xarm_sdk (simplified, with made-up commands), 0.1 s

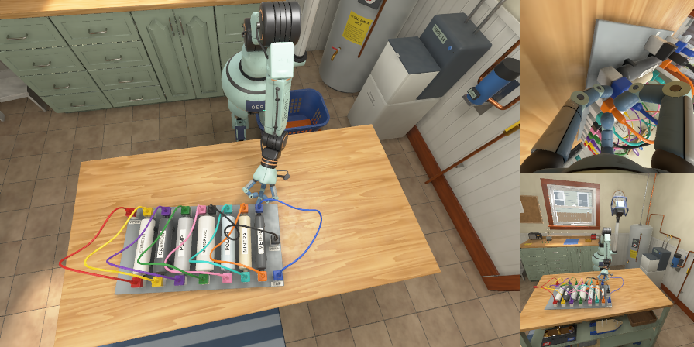R 583 -105 47, 66 -33 -68, 60 -31 74, 9, tips 0 1 145, 16 9 109, -16 10 108. Base. Camera 884 -198 937, -42 12 -90, 19 98 4
arm.set_servo_cartesian([583.5, -105.5, 46.5, 132.6, -0.2, 62.8])
arm.set_gripper_position(57)
arm.move_thumb(0.0, 0.6, 144.5)
arm.move_index(16.3, 9.4, 108.6)
arm.move_middle(-16.2, 9.7, 108.3)
base.move(0.0, 0.0, 0.0)

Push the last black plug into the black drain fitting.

arm.set_servo_cartesian([611.0, -117.6, 50.3, 131.0, -0.2, 62.5])
arm.set_gripper_position(131)
arm.move_thumb(0.0, 18.5, 133.9)
arm.move_index(16.4, 9.4, 108.5)
arm.move_middle(-16.1, 9.8, 108.2)
base.move(0.0, -0.1, 0.0)
